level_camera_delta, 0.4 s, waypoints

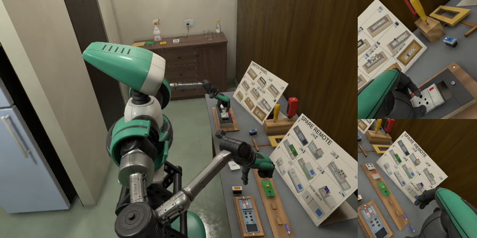R 196 676 600, 1 100 0, 91 -1 42, 66, tips 16 6 125, 23 87 126, 6 87 126, -10 40 66, -21 39 60. L 204 909 1391, 0 100 0, -100 0 -1, 9, tips 15 -29 125, 15 -64 125, 6 -44 74, -10 -40 66, -21 -39 59. Base. Camera 993, -6 56 83, 99 10 0

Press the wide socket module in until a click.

R500500500500500500501t500500500i500500500m500500500r500500500l500500500 L500508500500500500501t500500499i500499500m499500500r500500500l500500500 B500500500
